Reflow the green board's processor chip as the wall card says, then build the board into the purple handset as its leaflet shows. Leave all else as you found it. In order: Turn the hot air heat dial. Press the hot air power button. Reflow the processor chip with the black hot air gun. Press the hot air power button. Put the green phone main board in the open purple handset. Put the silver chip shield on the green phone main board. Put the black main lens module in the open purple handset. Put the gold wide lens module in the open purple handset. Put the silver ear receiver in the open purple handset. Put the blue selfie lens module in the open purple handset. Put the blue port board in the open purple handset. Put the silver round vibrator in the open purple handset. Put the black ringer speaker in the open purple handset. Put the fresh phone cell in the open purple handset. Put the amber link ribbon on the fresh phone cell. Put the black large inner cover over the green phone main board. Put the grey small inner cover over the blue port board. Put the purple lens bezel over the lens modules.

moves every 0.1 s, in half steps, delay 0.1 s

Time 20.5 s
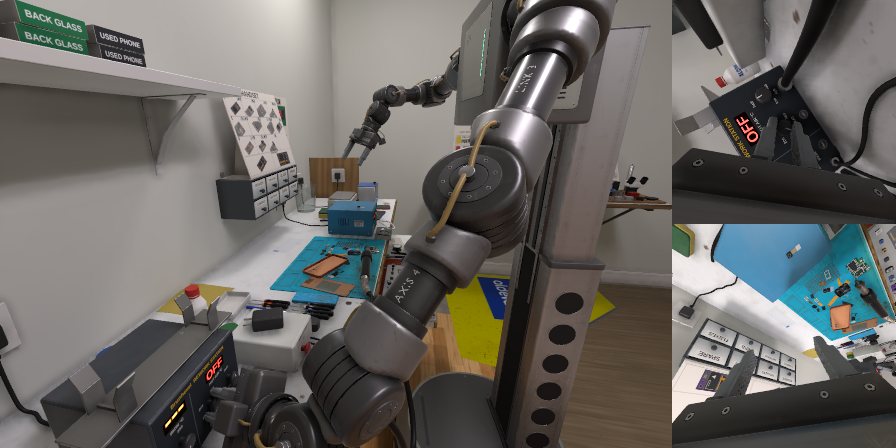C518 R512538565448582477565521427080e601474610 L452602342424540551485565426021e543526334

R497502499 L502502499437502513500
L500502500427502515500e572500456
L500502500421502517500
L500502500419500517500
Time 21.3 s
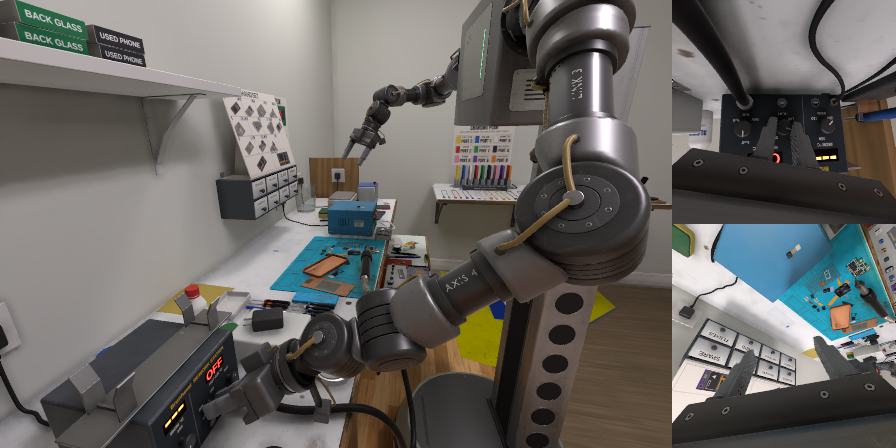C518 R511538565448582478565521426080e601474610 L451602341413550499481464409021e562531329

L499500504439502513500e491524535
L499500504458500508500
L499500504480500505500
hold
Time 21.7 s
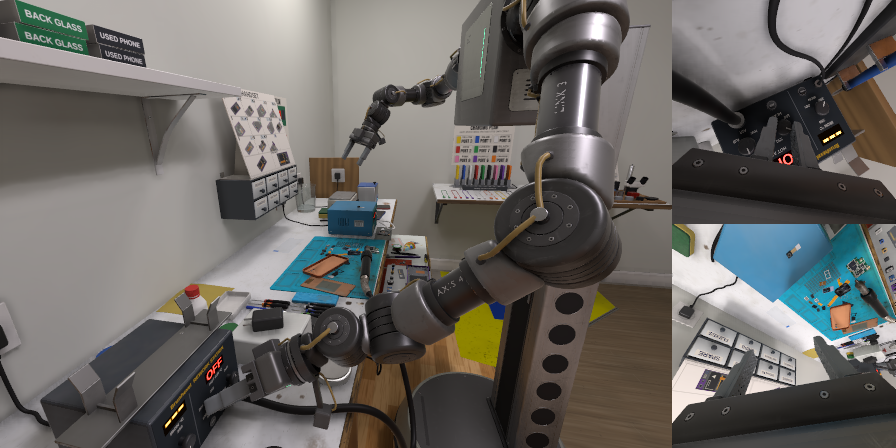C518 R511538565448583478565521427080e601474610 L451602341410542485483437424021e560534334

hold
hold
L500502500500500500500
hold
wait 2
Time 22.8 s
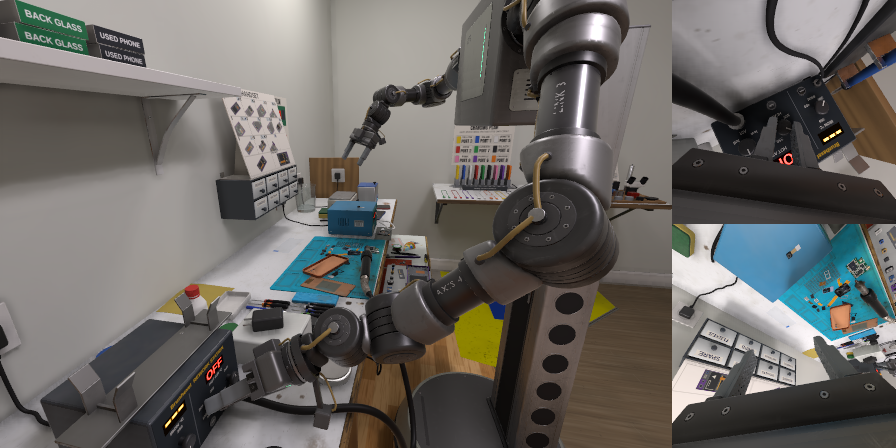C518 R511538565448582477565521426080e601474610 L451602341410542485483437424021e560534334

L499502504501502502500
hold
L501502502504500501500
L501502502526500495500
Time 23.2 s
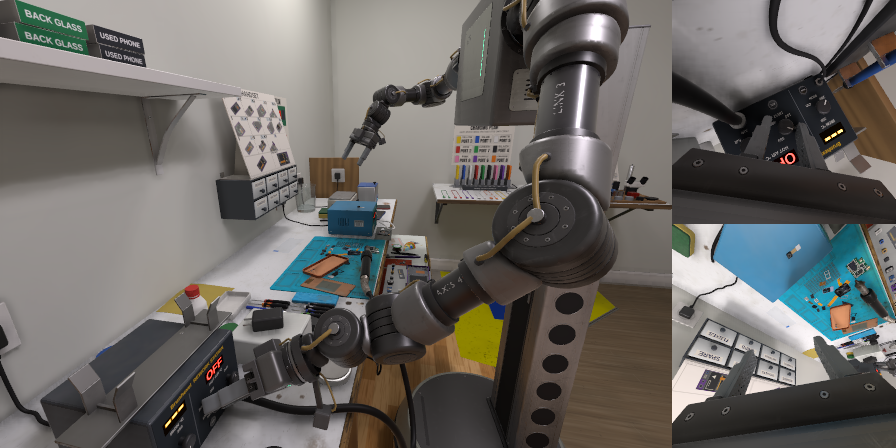C518 R511538565448582477565521426080e601474610 L451602342410541486483438423035e560535334

L500502500551500489500
L501502497574500483500
L502502499586500481500
L500502500595500480500
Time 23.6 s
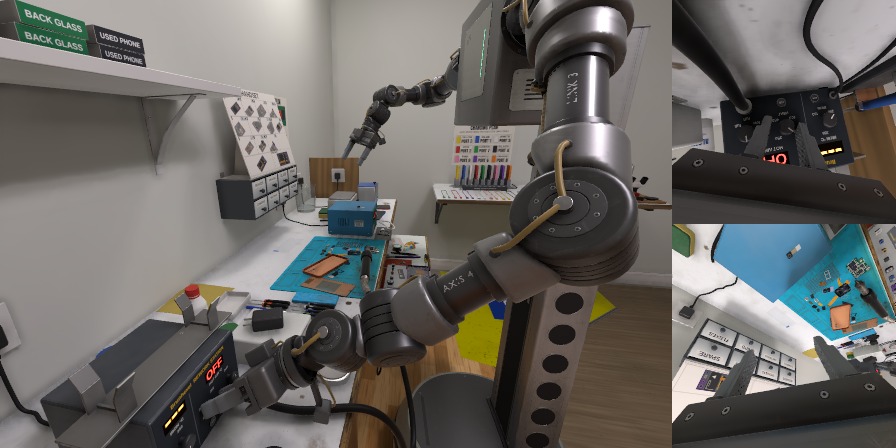C518 R511538565448582477565521426080e601474610 L451602342415552508480480404035e561529327

L501502502598500478500
L500502500598502478500
L500502500592502479500
L500500500574500483500
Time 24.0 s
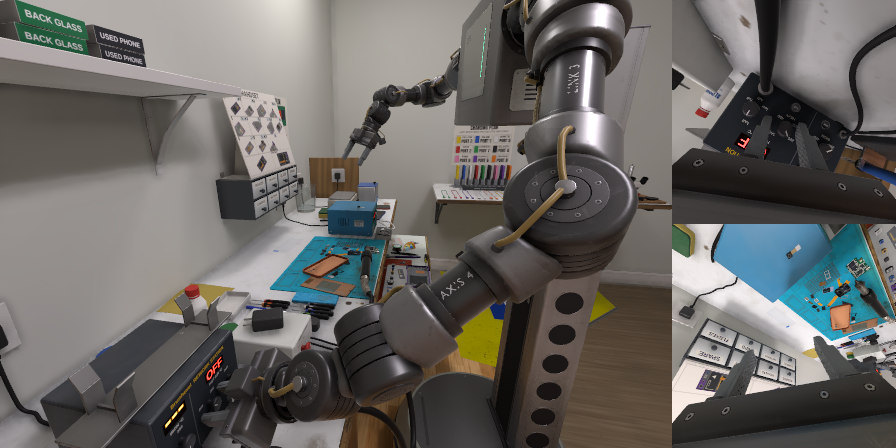C518 R511538565448582477565521426080e601474610 L452602342422547542481546413035e553527329

L501500502557500487500
L501502502545500491500e416490557
L498498501530500494500
L498498501
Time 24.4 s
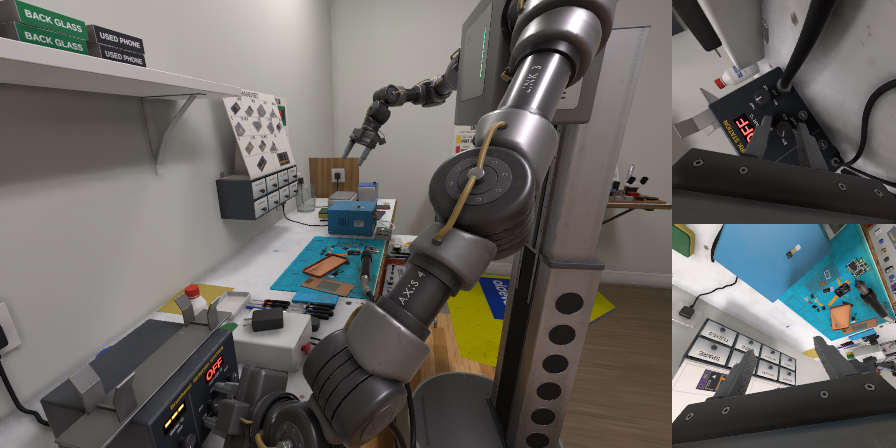C518 R511538565448583478565521426080e601474610 L452602342425536556486574434035e538526339

hold
hold
hold
hold
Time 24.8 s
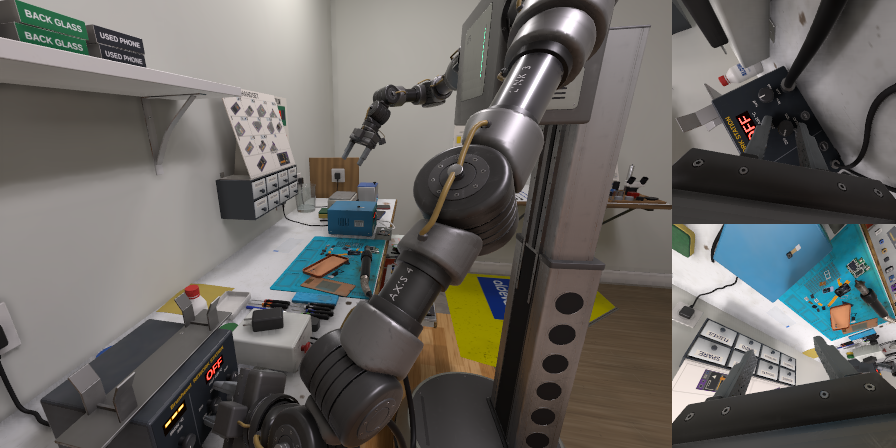C518 R511538565448582477565521427080e601474610 L452601342425536556486574434035e537526339

hold
L498504501
hold
hold
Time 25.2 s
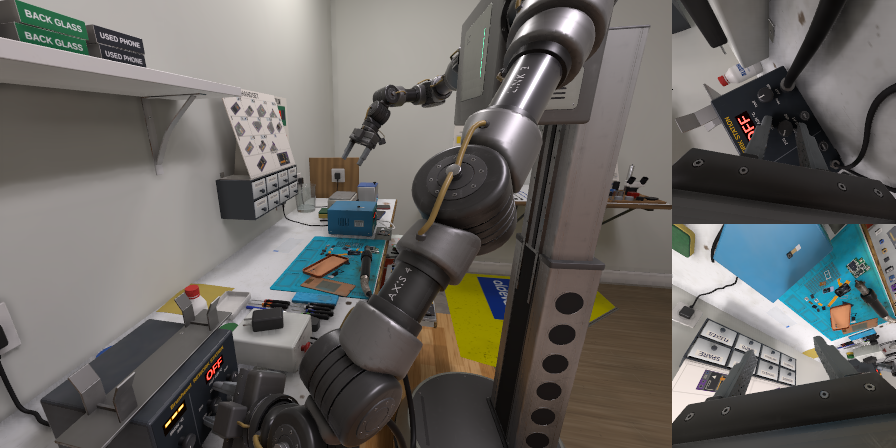C518 R511538565448582477565521426080e601474610 L451601343425536556486574434035e537526340

hold
L499504498500500500479
hold
hold
hold
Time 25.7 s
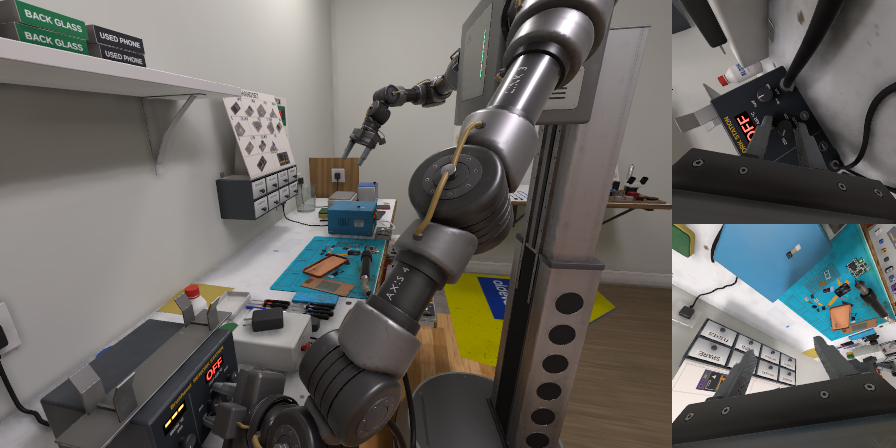C518 R511538565448582477565521426080e601474610 L451602342425536556486574434021e536526340

hold
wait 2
L501502502500500500490
hold
hold
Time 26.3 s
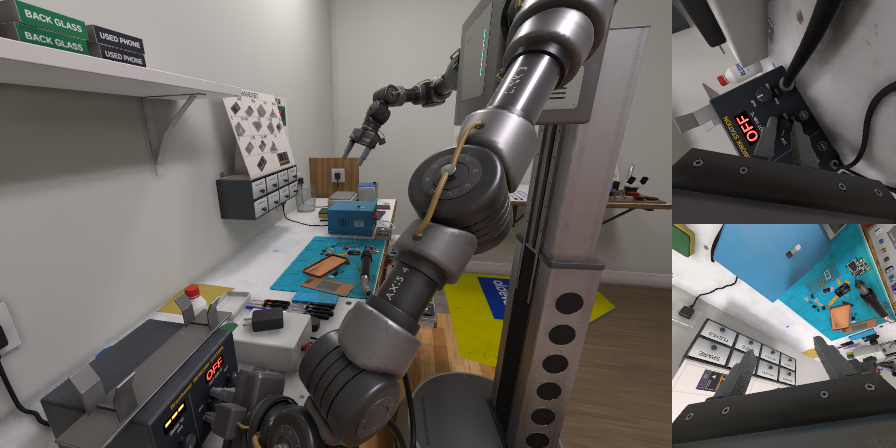C518 R511538565448583477565521427080e601474610 L451602342425536556486574434021e537526340

hold
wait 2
L501504502484500503500
L501504502468502507500
L501504502453502510500
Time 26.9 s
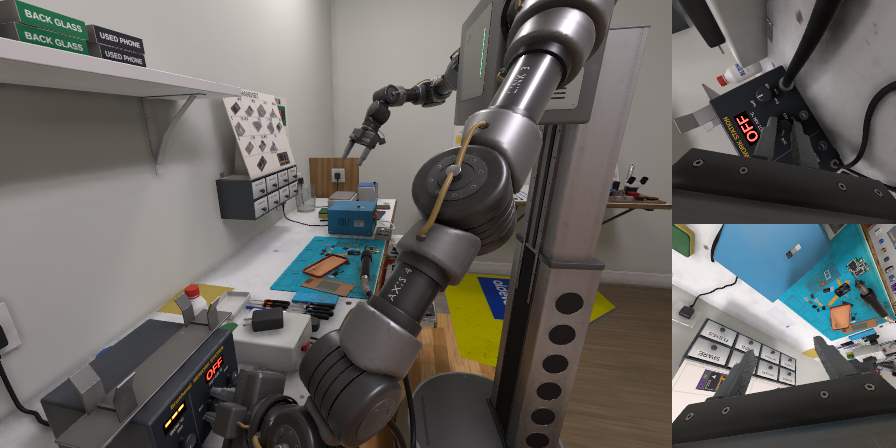C518 R511538565448582477565521427080e601474610 L451602342424538553485569429021e542526335

L502504499443502511500
L502504499431502515500
L500502500423502516500
L501502502419502517500
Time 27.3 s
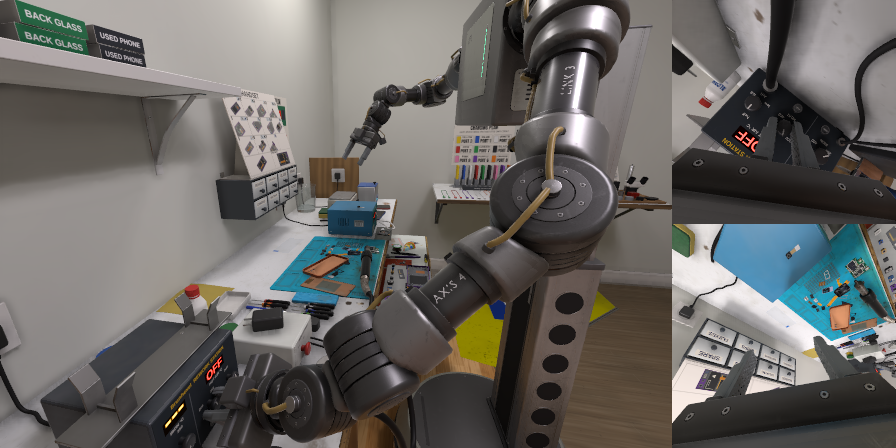C518 R512538565448582477565521427080e601474610 L451602342420550534480531407021e558529328

L501502502419502517500
L501502502419502517500
L501502502423500516500
L499502504429500516500
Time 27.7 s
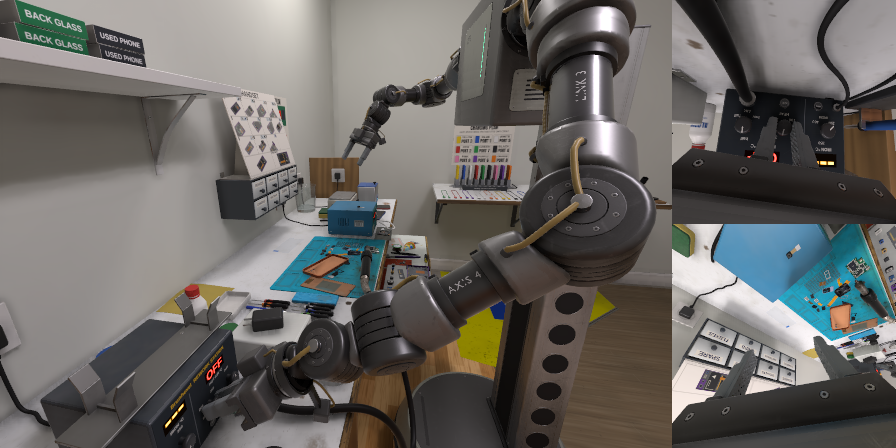C518 R511538565448583478565521426080e601474610 L451602341414551504480474406021e563532330

L499502504437500513500
L499502504453502510500
L500502506476502504500
hold
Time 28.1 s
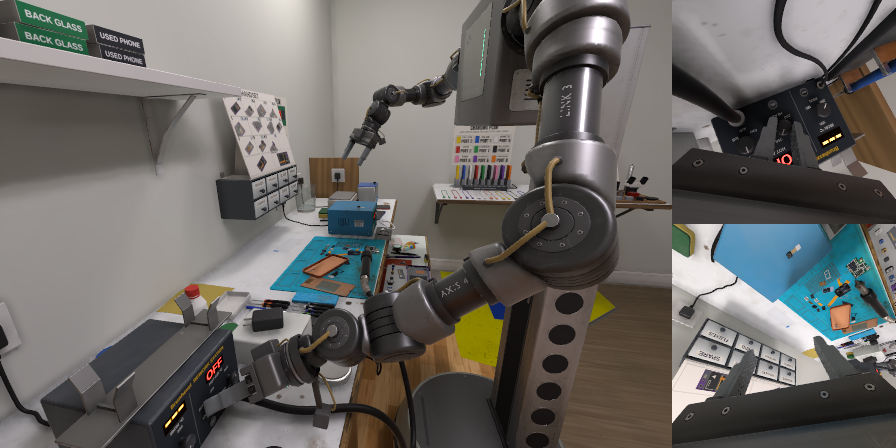C518 R511538565448582478565521427080e601474610 L451602341410542485484438423021e562537336

hold
L502502506
L500502500500500500500
hold
hold
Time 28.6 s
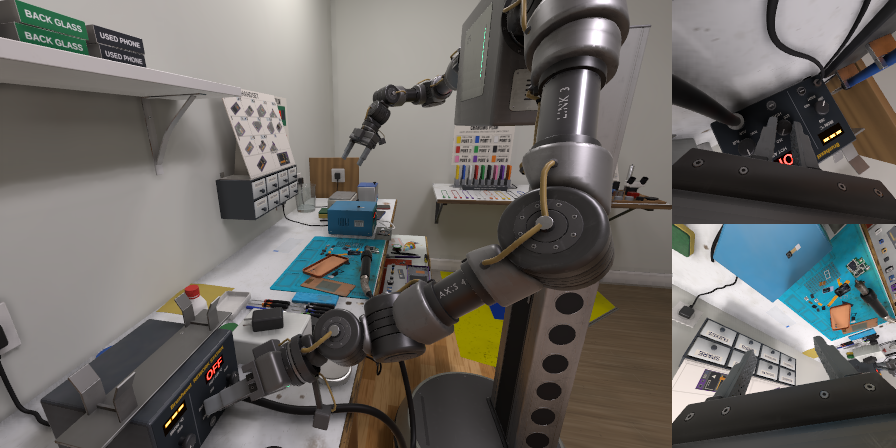C518 R511538565448582477565521427080e601474610 L451602341410541485484437424020e562537336

hold
L500502500
hold
hold
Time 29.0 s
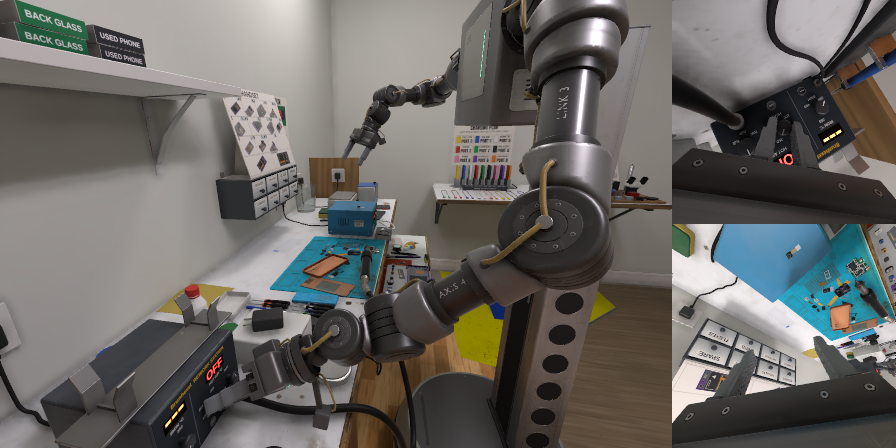C518 R511538565448582477565521426080e601474610 L451602341410541485484437424020e562537336

hold
hold
L500502500500500500514
hold
hold
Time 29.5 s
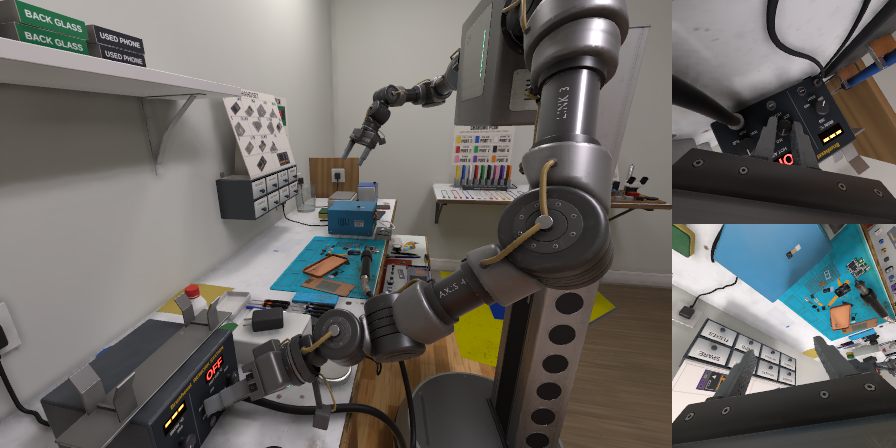C518 R511538565448582477565521426080e601474610 L451602341410541485484437424029e562537336

hold
hold
hold
L511498502
L530490508500502500500
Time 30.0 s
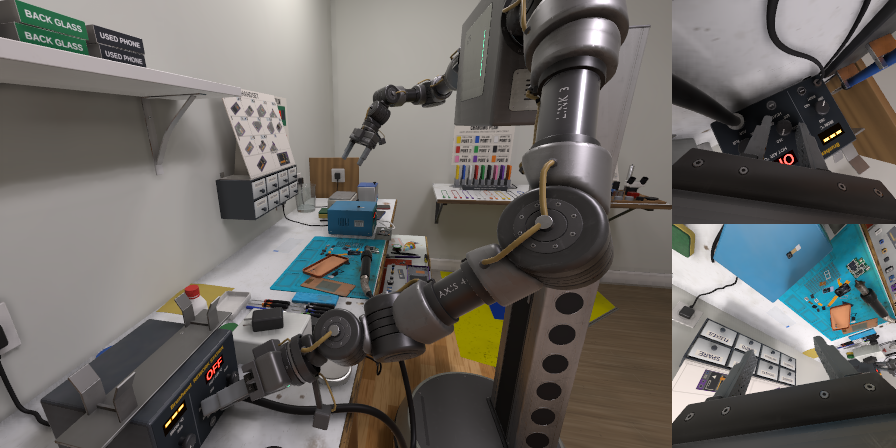C518 R511538565448582477565521426080e601474610 L452601341410541485484437424034e563537336

L539498508515500495500
L530518500543498485500
L518540492566496477500
L511550490575496472500
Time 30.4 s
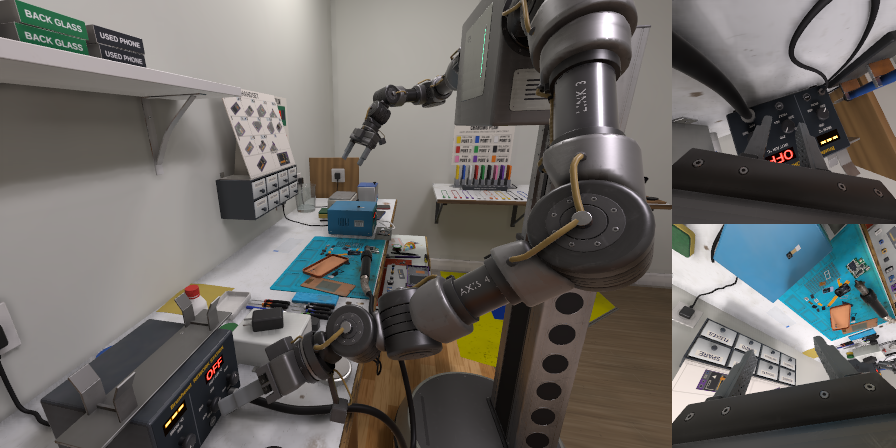C518 R512538565448582477565521426080e601474610 L458604342414551496480459411034e568533330

L507548491569498474500
L504532494552498480500
L503520497531500487500
L502508499
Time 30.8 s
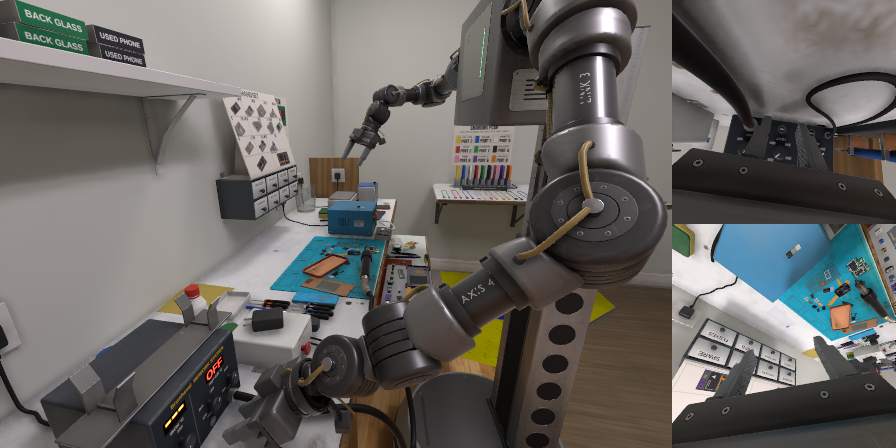C518 R511538565448583477565521426080e601474610 L459611340422561516479498402034e564531328

hold
hold
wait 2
L490502501500500500466
L480502505
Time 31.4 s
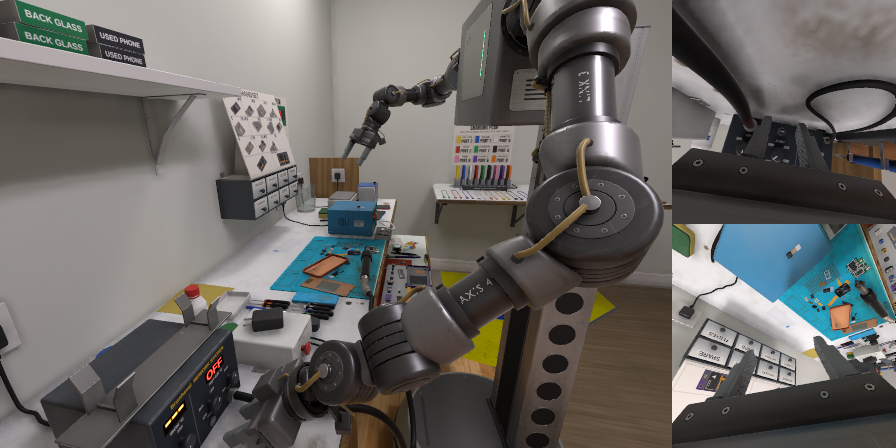C518 R511538565448582477565521426080e601474610 L459611340423561517478500402034e563531328

L475502507
L474502505
L476502504
L480502505
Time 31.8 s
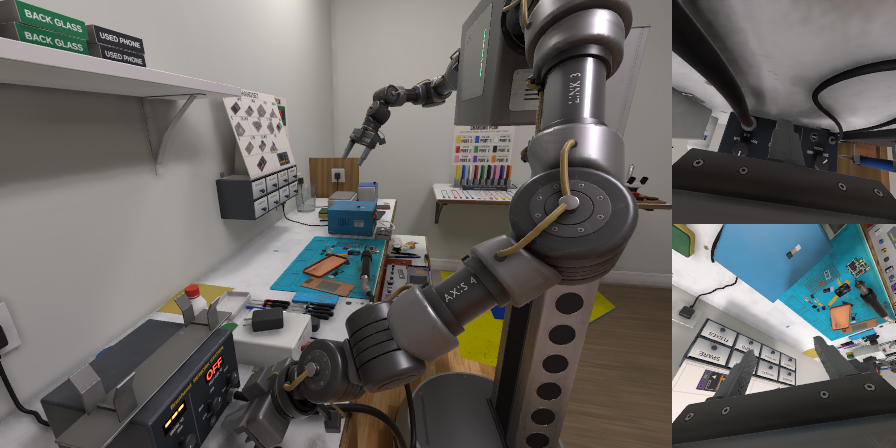C518 R511538565448582477565521426080e601474610 L454611341423561517478500402000e558531331

L484502503
L486502503
L486502503
L488502502
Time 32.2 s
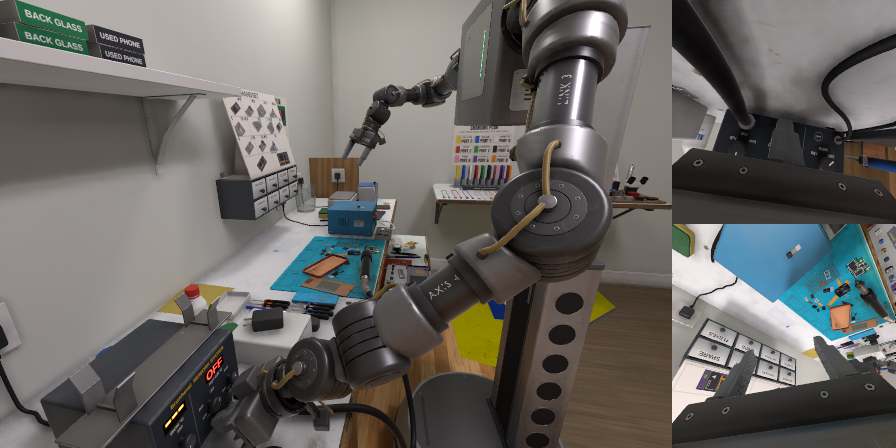C518 R511538565448582477565521427080e601474610 L451611342423561517478500402000e555531333

L488500502
hold
L498500501
L509500501
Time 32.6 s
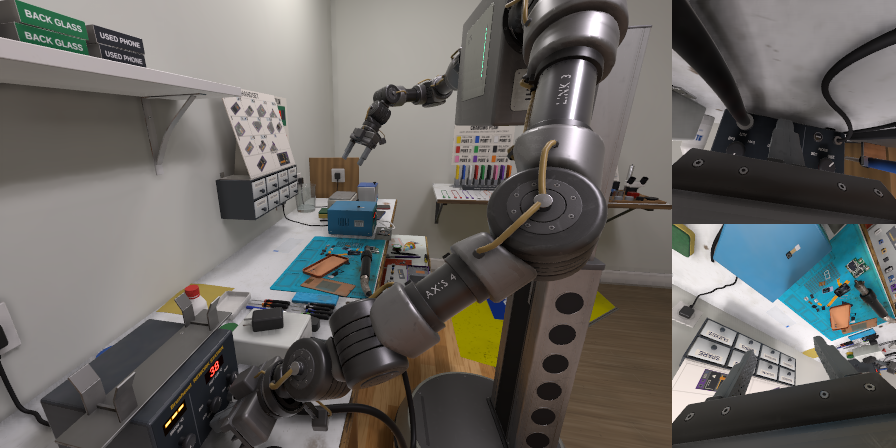C518 R512538565448582477565521427080e601474610 L451611342423562517479500402000e555531333

L528500496
L550496491
L565462498496502499500e567472438
L569426516491506499500
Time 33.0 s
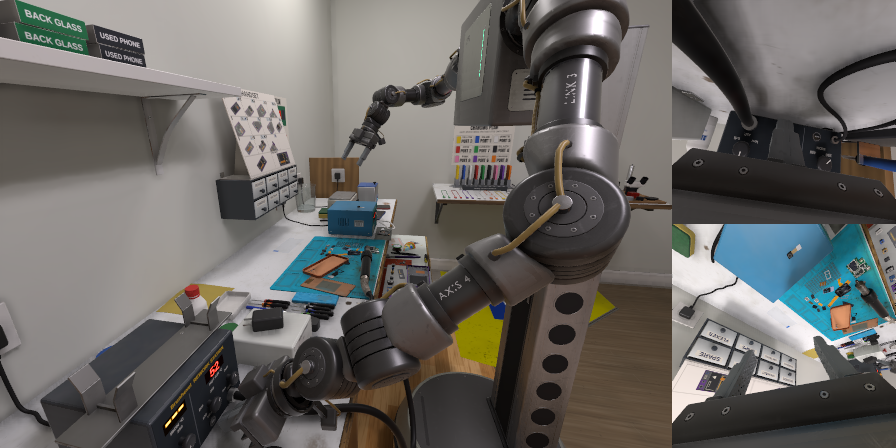C518 R511538565448583477565520426080e601474610 L457610341423562517478500402000e564530326

L564398531489508498500
L556388540488510496500
L549384542488512496500
L545390539489510498500
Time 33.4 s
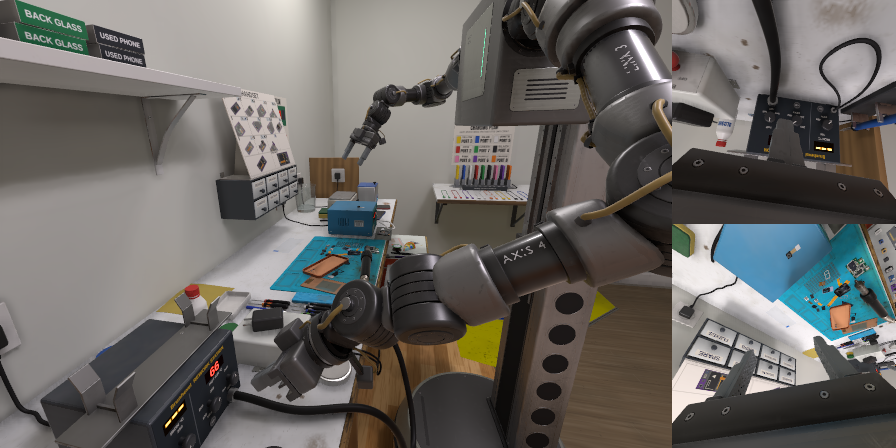C518 R511538565448582477565521426080e601474610 L470589347425565515473492404000e575515310

L534414531491508499500
L524440521495506498500
L512472511497504499500
hold
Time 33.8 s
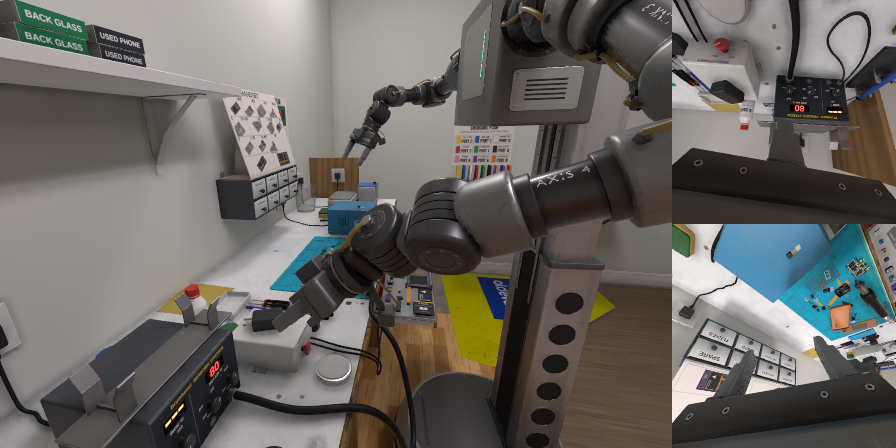C518 R512538565448582477565521426080e601474610 L477573353427567515468487406000e576505304

hold
hold
hold
hold
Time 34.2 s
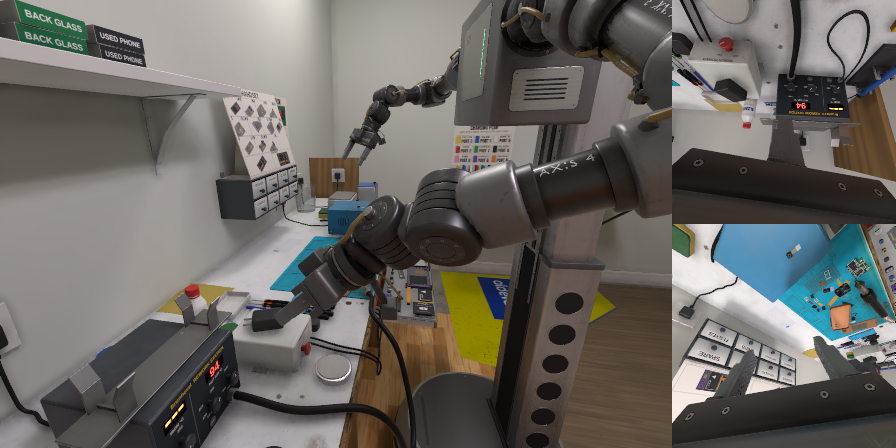C518 R511538565448582477565521427080e601474610 L477573353427567516468487406000e576505304

hold
hold
L500500500
hold
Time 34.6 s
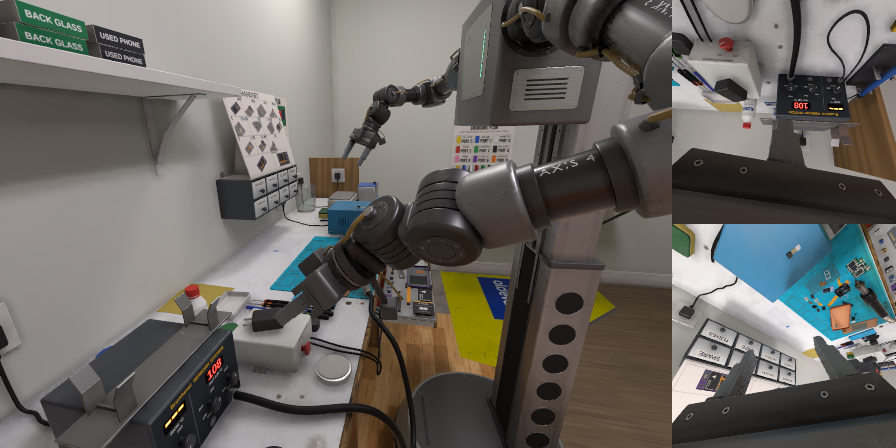C518 R511538565448582477565521426080e601474610 L477573353427567516468487406000e576505304

hold
hold
R504514492501496497500 L507506521497506499540
R509530484502492495500 L516512547496516495540
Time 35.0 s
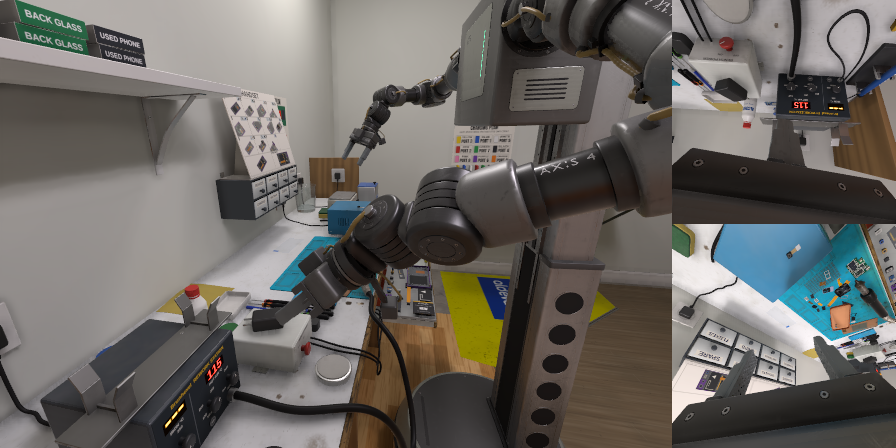C518 R511538565448583477565521427080e601474610 L477572353427567516468487406000e576505304

R516550473504488492500 L530520585493528492540
R520564466505486490500 L536522610490536489540
R524574460509482489500 L544526627489540487530
R525578457508482487500 L545526630489542487500
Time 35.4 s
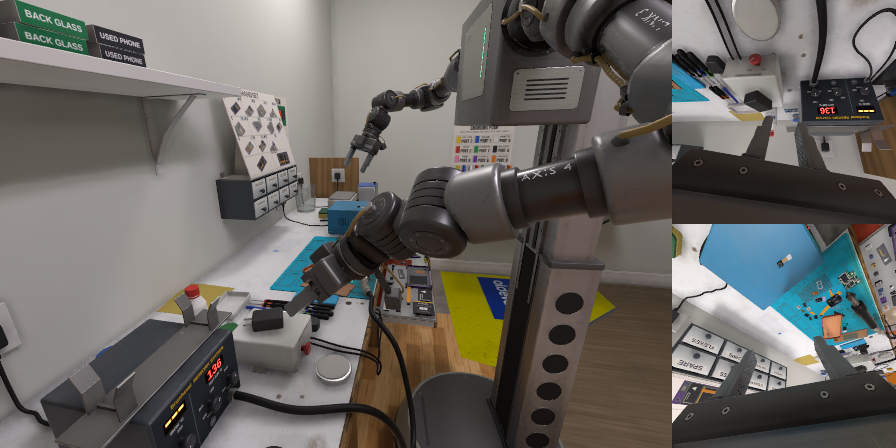C518 R515548559455586476572519433080e597481608 L483576371436572526449484416047e571512309

R523576458508482487500 L547528630489542487500
R525576457508482487500 L547528630487544488500
R525576457509482489500 L547528628487544488500
R526576459507482489500 L546526626489542487500
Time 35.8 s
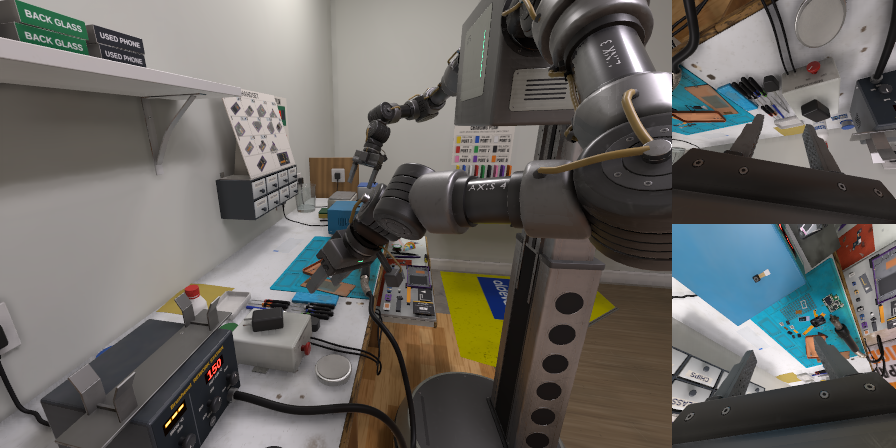C518 R520563550467591476582515444080e590492604 L493581398451580536425483436055e562523320

R524576460506482487500 L548526627488542485500
R524576460508482487500 L548526625488542485500
R526574459508482487500 L547526623487542486500
R526576459509480489500 L548528625488544485500
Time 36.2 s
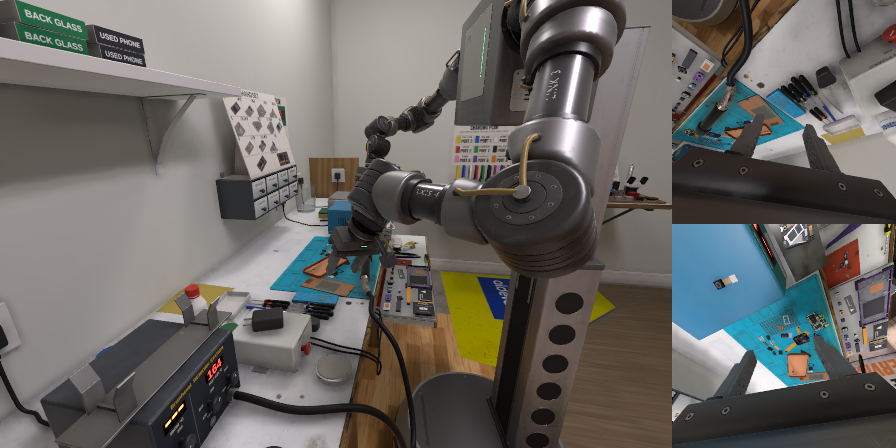C518 R525578542477595477589511456080e584503598 L503586423471586541408487462055e547532340

R524574460509482489500 L547526623489542487500
R524574460508482487500 L549526623489542487500e426508627
R526572459506482487500 L549524623487542488500e411484628
R525570462507484489500 L544522614487540488500e412468626
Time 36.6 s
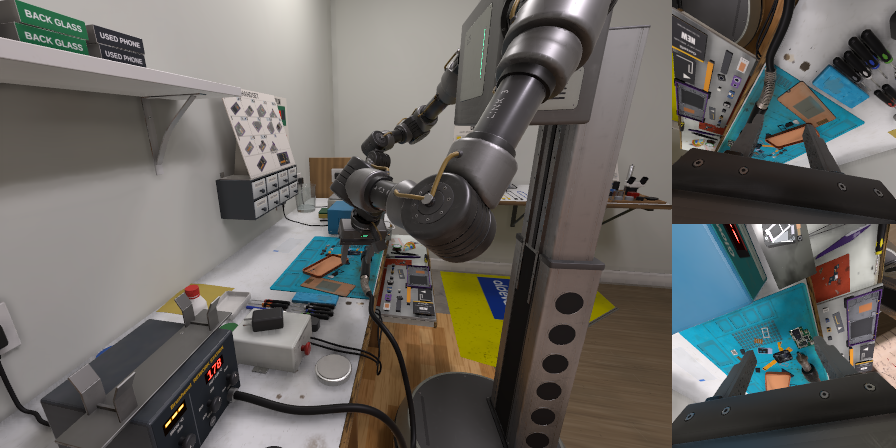C518 R530593534489597480595504469080e578513590 L512591449491591539401493492055e531534365

R519556470506488492500 L535518587490532491500e441474603
R512538481504490494500 L525514561493522492500e464480574
R507518491 L514508527e483488536
hold
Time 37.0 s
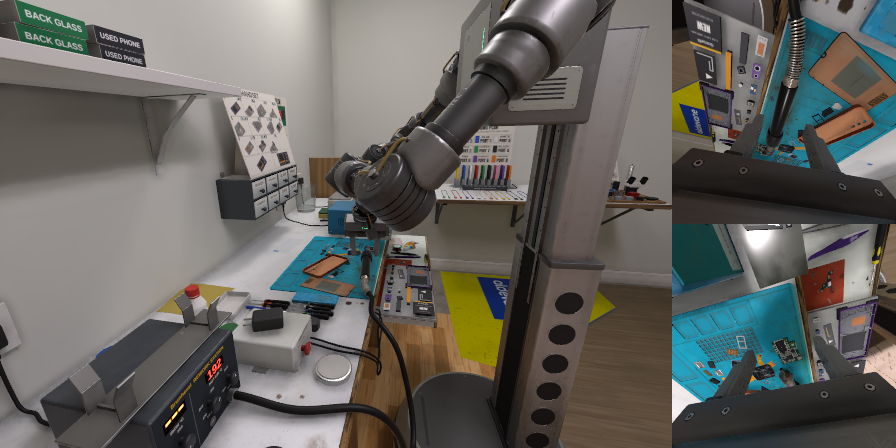C518 R533603529496598482597500477080e575518585 L518594465504594534401500513055e522530381

hold
hold
hold
hold
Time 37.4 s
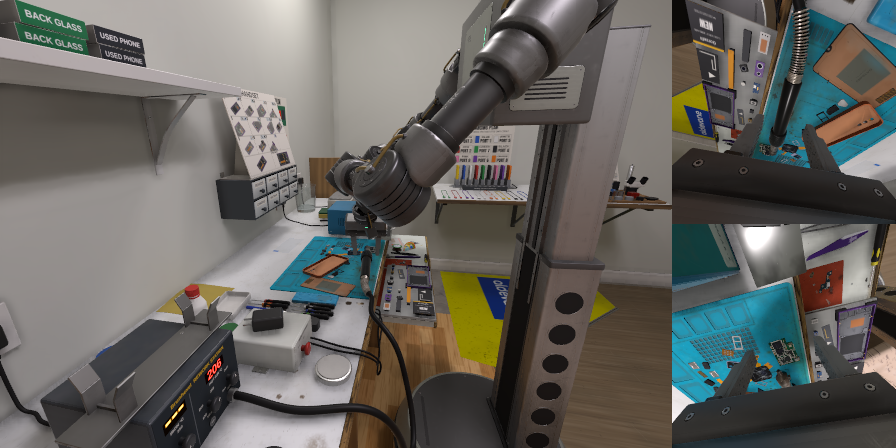C518 R534603528496598483597500477080e575518585 L519594465504594534401500513055e522530381

hold
hold
L500518506
L500536517
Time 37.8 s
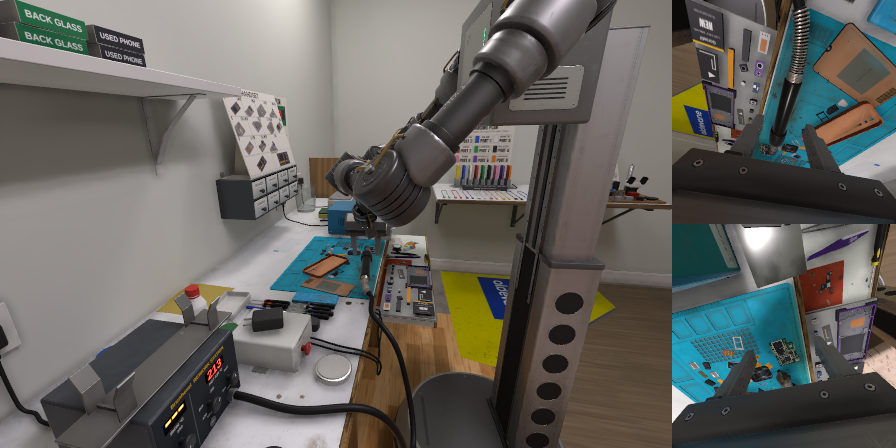C518 R533603528496598483597500477080e575518585 L519594465504594534401500513055e523530381

L502556525
L502564529
L503562527
L503550520
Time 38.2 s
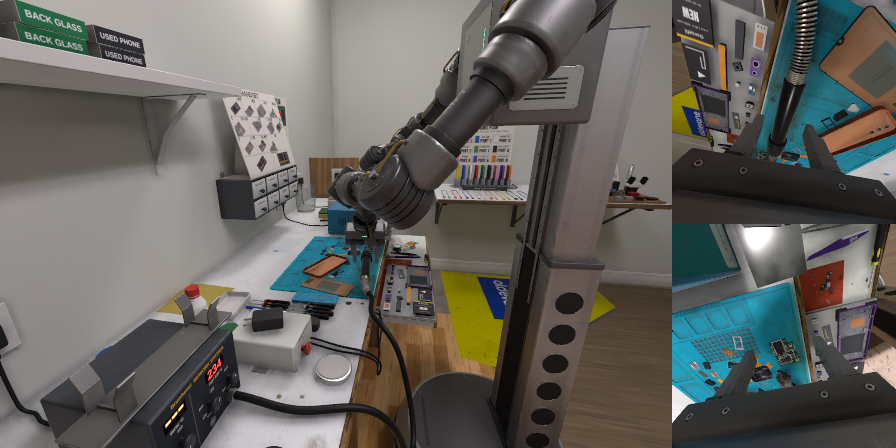C518 R533603528496598483597500477080e575518585 L519605470505594534401500513055e526534387

L502536512
L500522506
L499512504
hold
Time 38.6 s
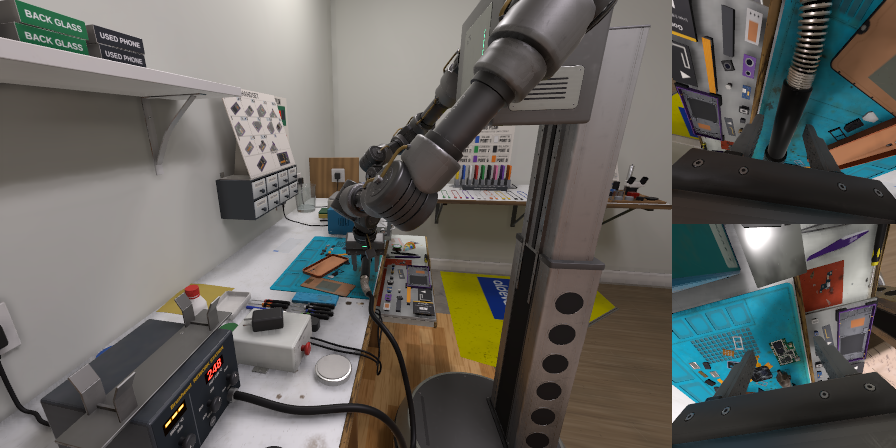C518 R533603528496598483597500477080e575518585 L519612473504594534401500513055e528535389

hold
hold
L499502498500500500460
L499502498500498500460
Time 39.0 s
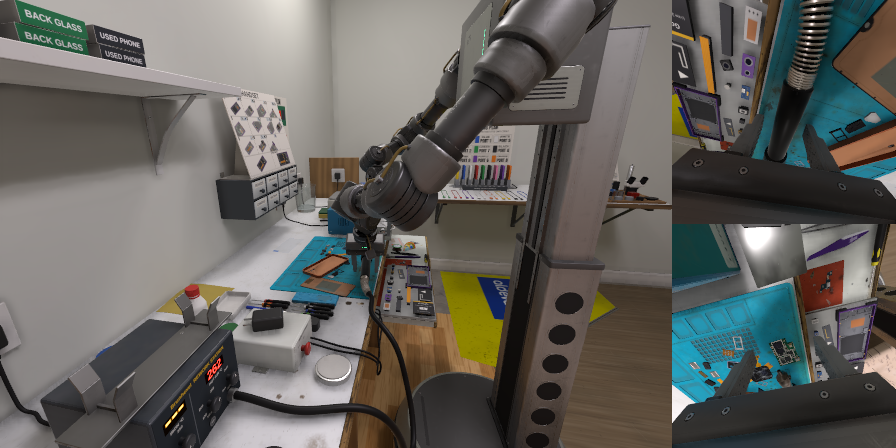C518 R533603528496598483597500477080e575518585 L519612473504594534401500513055e528535389

L500502500500498500460
L502502499500500500460
L500502500500500500464
L500502500
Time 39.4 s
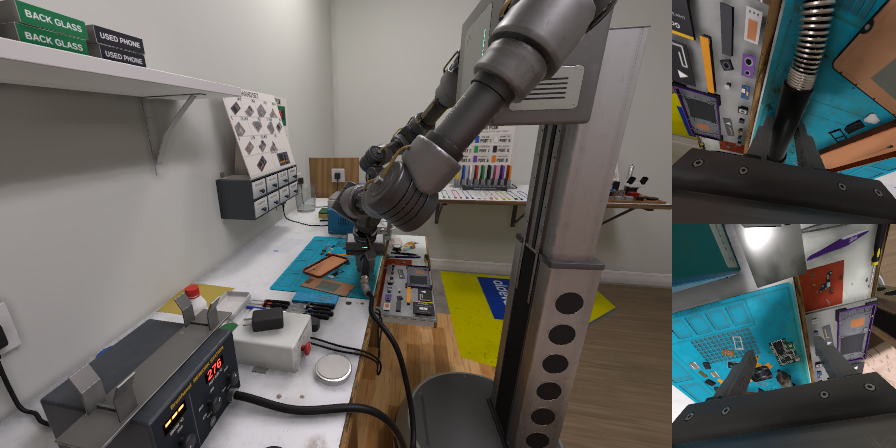C518 R533603528496598483597500477080e575518585 L519612473504594534401500512029e528535389

hold
hold
hold
hold
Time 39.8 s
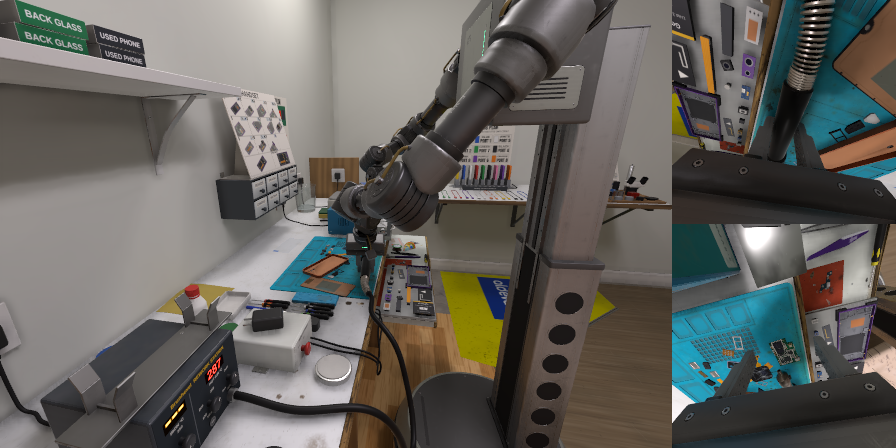C518 R533603528496598483597500477080e575518585 L519612473504594534401500512029e528535389

L500480500494498496500
L501454502487492492500
L501416508474486486500e446448570
R500502500 L506396513466482476500e420408600
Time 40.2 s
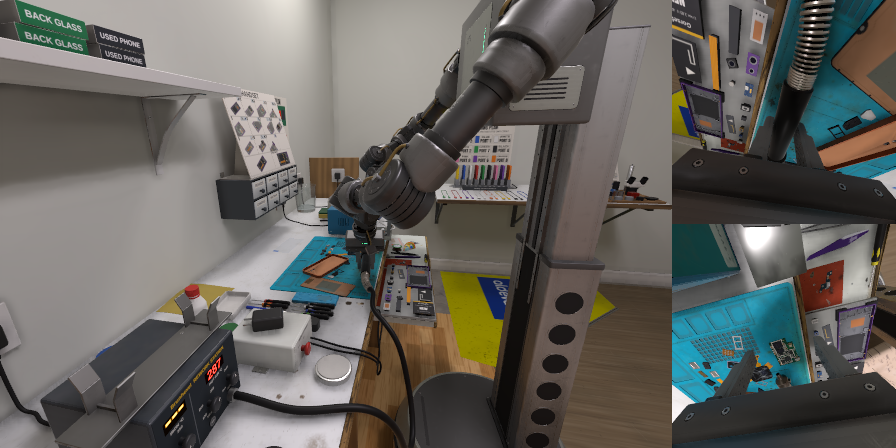C518 R533603528496598483597500477080e575518585 L519606473506596528400504508029e524531395

L514408516465470459500e421392602
L523438517470458443500e442402588
L530462519474448433500e464424572
L531466523478446431500e477440563
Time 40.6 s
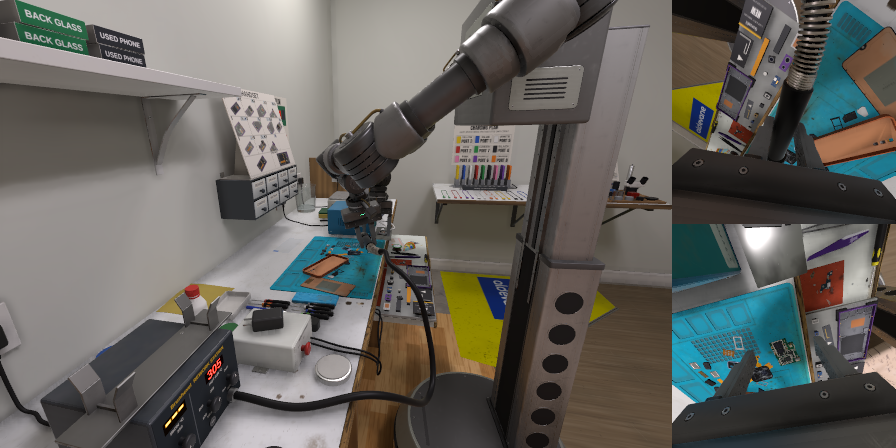C518 R533603529496598483597500477080e575518585 L523590476531594512407533482029e512513412

L533466529478444431500e492452562
L533468535480444431500e501464565
L533468539480444431500e513474563
L529468541481444433500e518490553
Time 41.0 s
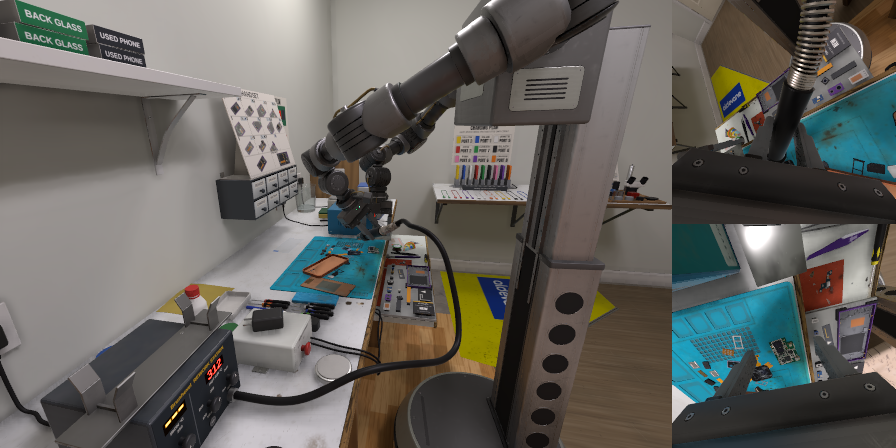C518 R533603528496598483597500477080e575518585 L530584482567572519446565446029e512505425

L528466543478444431500e519504529
L527468541480444431500e511524494
L526468540481446433500e505542460
L521470537482448436500e511554447
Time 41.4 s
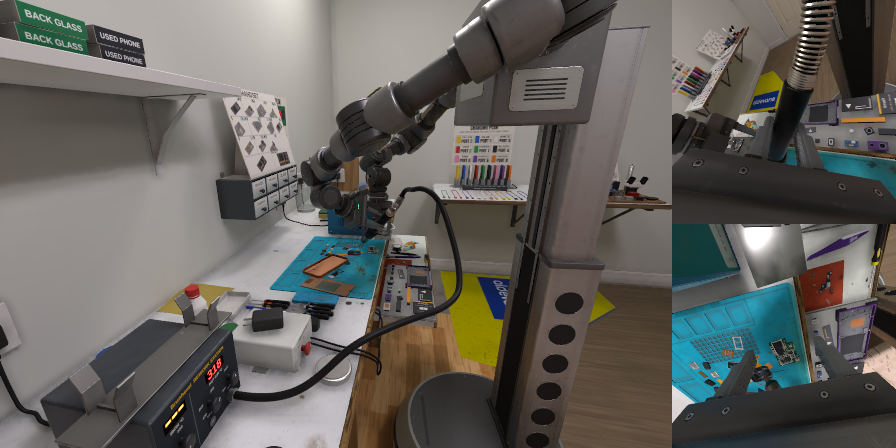C518 R533603528496598483597500477080e575518585 L535577491582540540503568426029e515508426

L515476531484456448500
L508486523488468464500
L503494514493484481500
L501500508495492491500
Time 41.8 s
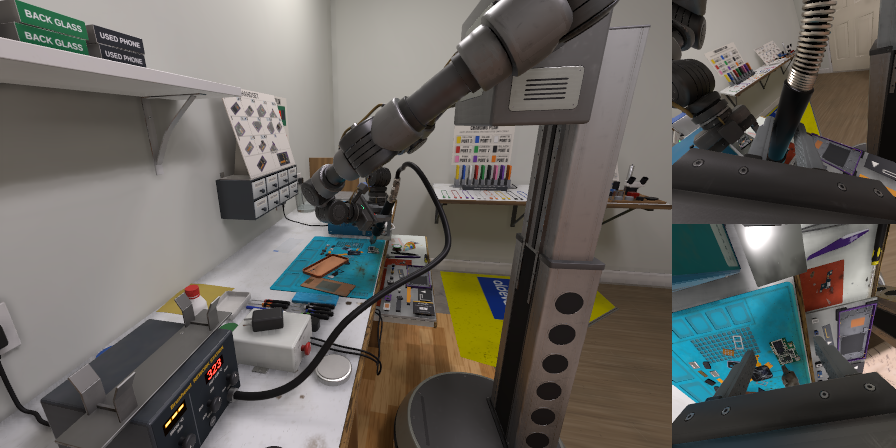C518 R533603528496598483597500477080e575518585 L538572496579518559542554427029e518517420

hold
hold
hold
hold
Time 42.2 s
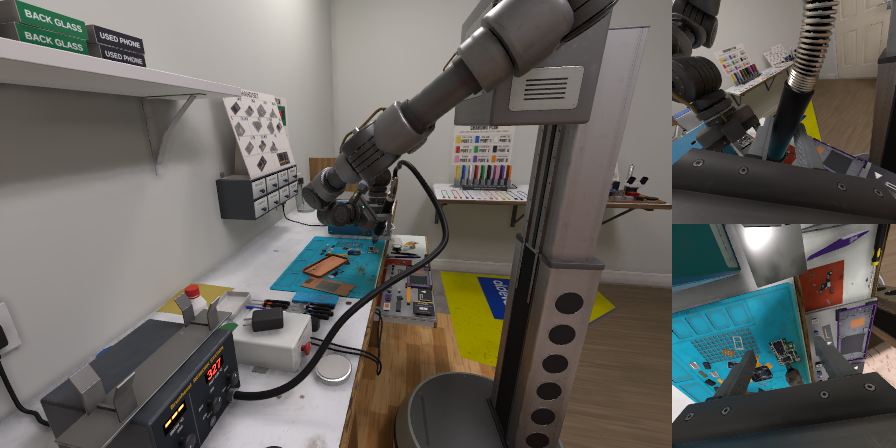C518 R533603528496598483597500477080e575518585 L538572497579517560544553427029e518517420

hold
hold
hold
hold
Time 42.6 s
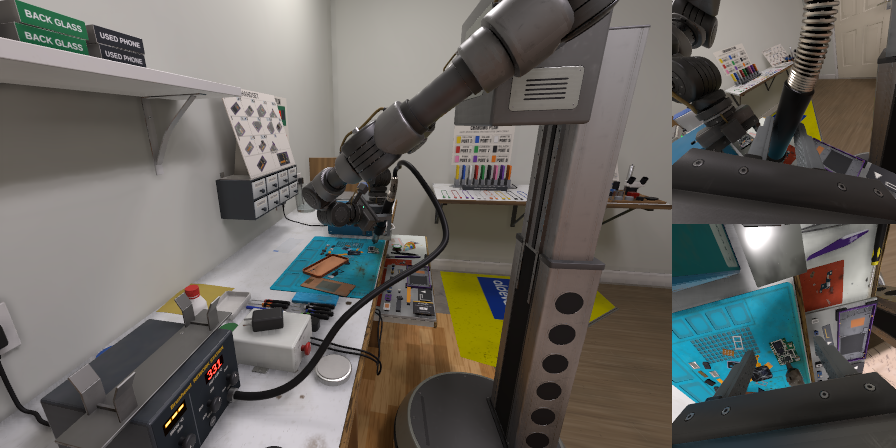C518 R533603528496598483597500477080e575518585 L538572497579517560544553427029e518517420

L499504503
hold
hold
L496510506496498501500
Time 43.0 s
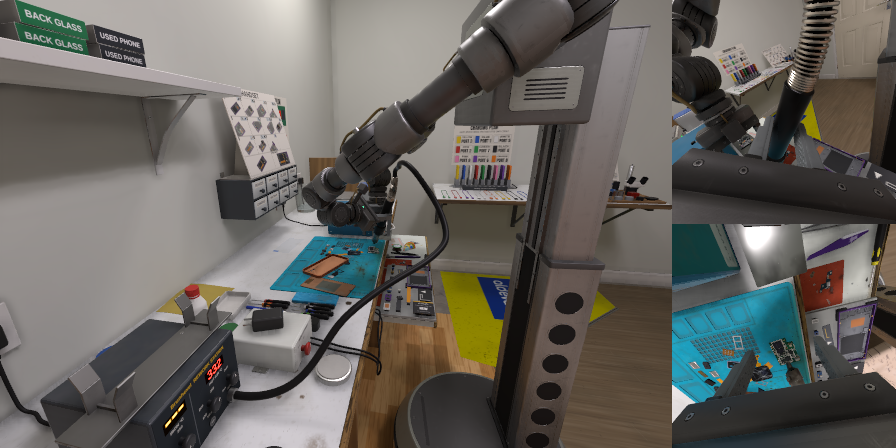C518 R533603528496598483597500477080e575518585 L538572497579517560544553427029e518517420

L494518508
L495520510494496502500
L495520510
L496514508494498502500
